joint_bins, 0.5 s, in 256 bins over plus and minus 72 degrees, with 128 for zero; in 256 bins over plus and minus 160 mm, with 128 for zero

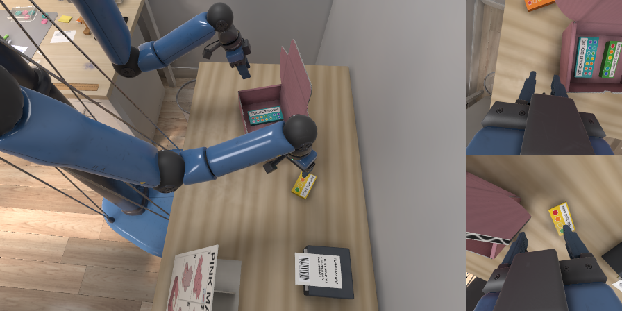R joints -11 22 85 5 -99 -32, 578 -98 833, 11 11 -99, 69 -72 -1, 74. L joints 8 -6 122 3 -98 -7, 444 257 851, 31 0 -95, 0 -100 0, 34. Torso joints 659. Base. Camera 430 -447 1591, -4 45 -89, 100 -1 -5

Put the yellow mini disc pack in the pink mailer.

131 144 98 120 131 101 202 128 128 128 128 128 128 91 128 128 128 128
